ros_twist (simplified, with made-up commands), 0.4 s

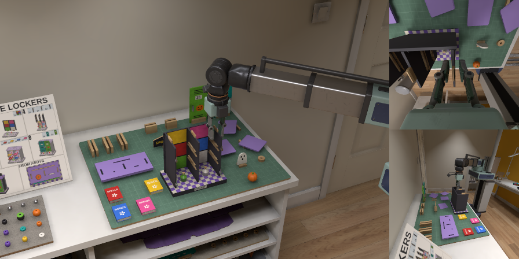R 560 544 176, 0 1 -100, 0 -100 -1, 22. Base. Camera -616 1138 1095, 75 -33 -57, -39 -92 1

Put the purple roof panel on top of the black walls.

twist: {linear: {x: 0.000, y: 0.000, z: 0.060}, angular: {x: 0.00, y: 0.00, z: 0.00}}
gripper: {position: 0.022}
cmd_vel: {linear: {x: 0.000, y: 0.000}, angular: {z: 0.000}}
